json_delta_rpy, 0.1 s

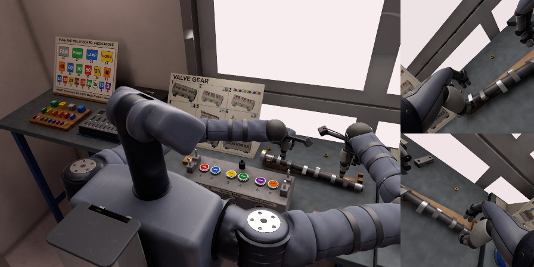R 628 -351 77, -13 5 -99, 99 -7 -14, 40, tips 15 19 124, 24 74 125, 6 74 125, -10 40 66, -21 39 60. L 643 -148 89, 15 5 -99, -99 9 -14, 40, tips 15 -19 125, 23 -74 125, 6 -74 126, -10 -40 66, -21 -39 59. Base. Camera -322 -331 874, 71 40 -58, 43 -90 -8

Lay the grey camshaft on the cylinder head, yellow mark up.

{"right": {"position": {"x": 0.3, "y": 0.4, "z": -4.1}}, "left": {"position": {"x": 0.3, "y": 0.4, "z": -4.2}}}
